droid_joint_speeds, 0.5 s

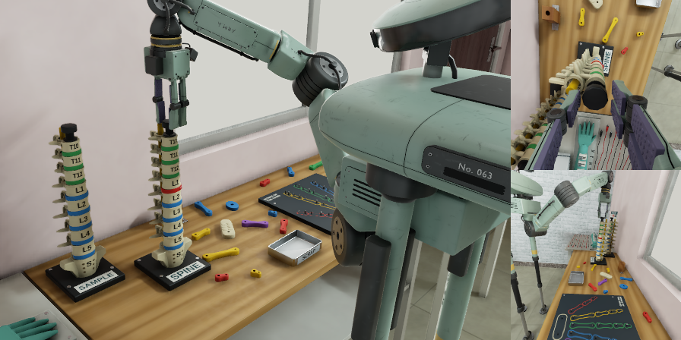R joints 34 124 -69 79 -58 114 135, 683 121 395, 1 0 -100, -98 -22 -1, 39. Torso joints 610. Base. Camera -213 674 720, 68 -62 -39, -66 -75 3

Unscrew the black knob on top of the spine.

[0.00, 0.00, 0.00, 0.00, 0.01, -0.01, 1.07, 0.84, -0.001, 0.000, 0.000, 0.000]
